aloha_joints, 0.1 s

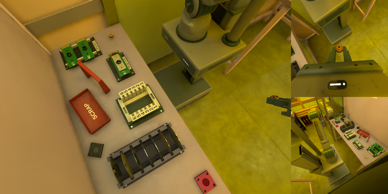R joints -83 39 -4 75 8 98 17, 114 483 1007, -19 -51 -84, -88 47 -8, 22. Torso joints 486. Base. Camera 546 428 1440, -15 -35 -93, -88 47 -4
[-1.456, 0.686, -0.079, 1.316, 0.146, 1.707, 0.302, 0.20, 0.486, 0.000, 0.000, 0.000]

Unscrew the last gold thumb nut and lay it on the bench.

[-1.457, 0.694, -0.081, 1.324, 0.147, 1.693, 0.299, 0.00, 0.506, 0.000, 0.000, 0.000]
